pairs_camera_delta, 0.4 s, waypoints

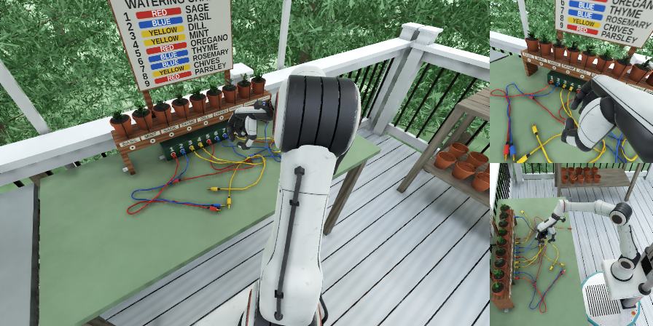R -35 -71 868, -36 82 45, -57 -57 59, 10, tips 24 44 155, 25 89 157, 9 61 105, -14 57 94, -31 56 85. Base. Head -33 44. Camera 721, 0 -72 -69

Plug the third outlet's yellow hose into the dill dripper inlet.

position x=+0 y=-1 z=+1 rotation rx=-0.4 ry=-0.1 rz=+0.4 grip=-1 index index_x=+0 index_y=+0 index_z=+0 middle middle_x=+0 middle_y=+0 middle_z=+0 ring ring_x=+0 ring_y=+0 ring_z=+0 little little_x=+1 little_y=+0 little_z=-1 | base forward=+37 left=-104 turn_left=+0.1
